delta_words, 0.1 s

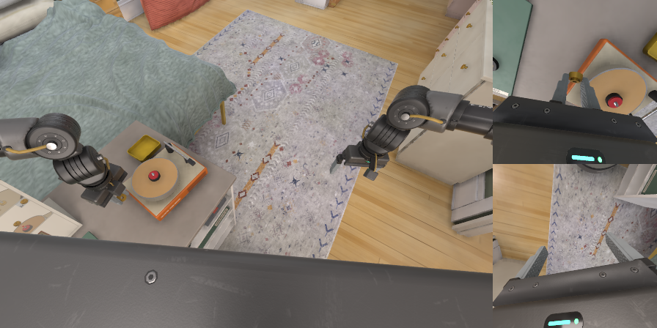R 364 619 337, 1 100 1, -100 1 8, 110. L -381 634 247, -4 100 2, 30 0 95, 24. Base. Camera 755, 2 86 51, 100 -2 0

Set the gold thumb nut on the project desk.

R right 0 L left 16 down 13 near 12 tipaway 3 cw 7 tipleft 6 close 24 B500500500
